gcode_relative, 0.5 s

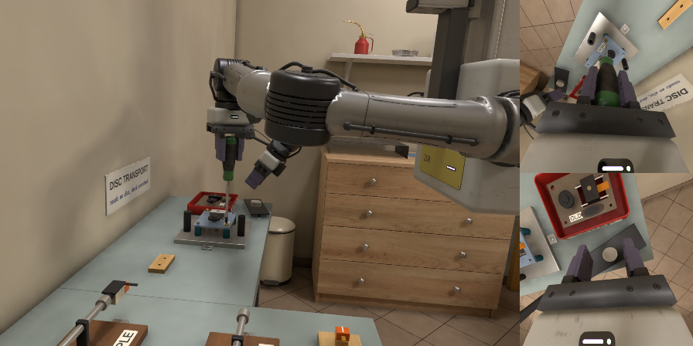R 492 -309 93, 55 -13 -82, -23 -97 0, 50. L 545 -36 210, 0 1 -100, 91 41 0, 29. Base. Camera 461 836 350, 1 -98 -20, -100 -3 5

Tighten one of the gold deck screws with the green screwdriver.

T2 G91 G1 X-0.2 Y0.5 Z0.2 A0.1 B-0.1 C64.0 S0.4
